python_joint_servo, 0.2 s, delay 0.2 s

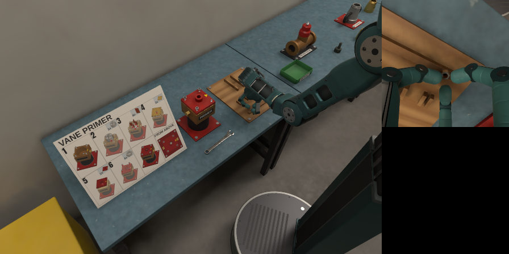R joints 41 16 68 -40 -79 -94, 336 -310 20, 0 0 -100, 50 86 0, 16, tips 0 -15 137, 15 9 136, -15 8 137. Torso joints 805. Base. Camera 288 567 950, 23 -57 -78, -93 -35 -2
arm.servo_j([0.708, 0.279, 1.190, -0.698, -1.380, -1.648])
arm.gripper.move(0.016)
arm.move_thumb(0.000, -0.015, 0.137)
arm.move_index(0.015, 0.009, 0.136)
arm.move_middle(-0.015, 0.008, 0.137)
torso.move(0.805)
base.move(0.000, 0.000, 0.000)

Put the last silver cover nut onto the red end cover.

arm.servo_j([0.706, 0.289, 1.131, -0.705, -1.342, -1.612])
arm.gripper.move(0.007)
arm.move_thumb(0.000, -0.012, 0.136)
arm.move_index(0.012, 0.007, 0.137)
arm.move_middle(-0.011, 0.007, 0.137)
